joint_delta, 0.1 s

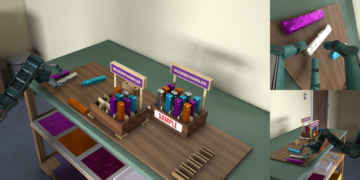R joints -39 8 117 34 -97 58, 407 342 55, 60 48 -65, 79 -48 38, 46, tips 0 -32 152, 27 15 152, -27 16 153. Torso joints 607. Base. Camera 436 -1001 834, 23 80 -55, 96 -26 2

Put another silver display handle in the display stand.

R501496472499527481500t500501500i500500500m500500500 B500500500
